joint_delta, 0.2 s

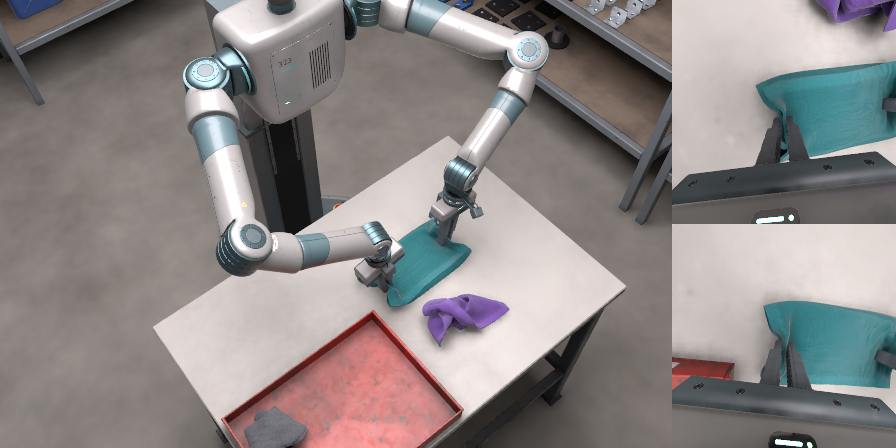R joints 82 27 -116 103 -104 55 -102, 536 -83 20, 0 14 -99, -4 99 14, 10. L joints 81 34 -116 107 73 -55 80, 527 136 20, 1 -14 -99, 4 -99 14, 12. Torso joints 794. Base. Camera 1274 -698 1690, -48 31 -82, 61 79 -6

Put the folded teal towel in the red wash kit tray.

R547512508545528524514495 L546515509545527472513495 B500500500
